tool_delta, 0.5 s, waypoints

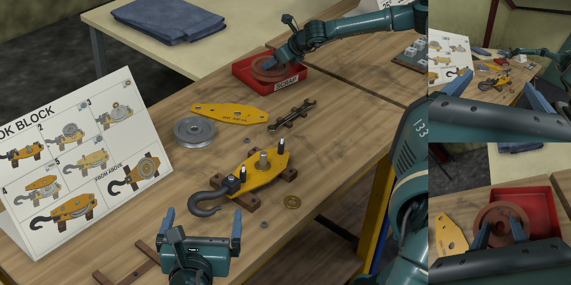R 174 900 1498, -52 73 45, 66 0 75, 42. L -19 735 694, 13 7 99, 99 -8 -12, 110. Base. Camera 996, 0 63 78, 100 0 0

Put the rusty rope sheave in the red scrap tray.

R527559529497502503490 L500501499500500500500 B500500500
